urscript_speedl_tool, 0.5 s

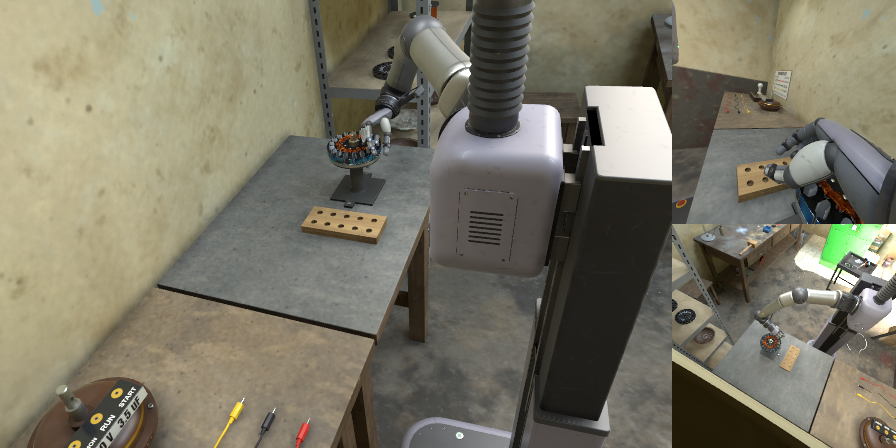R 38 625 1081, 9 69 -72, -87 -30 -40, 9, tips 13 24 105, 13 54 106, 5 37 62, -8 34 54. Base. Camera 1586, -7 61 79, 99 11 0

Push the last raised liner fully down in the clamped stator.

speedl(in_tool([-0.015, -0.007, 0.014, 0.00, 0.00, 0.00]), a=5)
rq_move(228)
set_thumb([0.000, 0.000, 0.000])
set_index([0.000, 0.000, 0.000])
set_middle([0.000, 0.000, 0.000])
set_ring([-0.001, 0.000, 0.003])
set_base([0.000, 0.000, 0.000])
